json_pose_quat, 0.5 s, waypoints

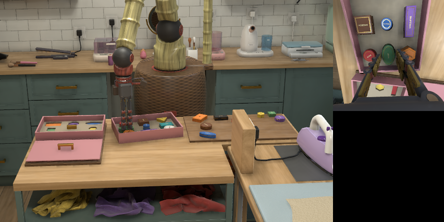R 538 -187 52, -1 0 -100, 97 25 -1, 44. Camera 2557 -10 829, -94 0 -34, 0 100 -1
{"arm": {"position": [0.538, -0.187, 0.052], "rotation": [0.004, -0.613, -0.790, 0.002], "gripper": 0.044}}

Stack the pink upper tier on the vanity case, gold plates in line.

{"arm": {"position": [0.536, -0.288, 0.084], "rotation": [0.002, -0.644, -0.765, 0.002], "gripper": 0.032}}
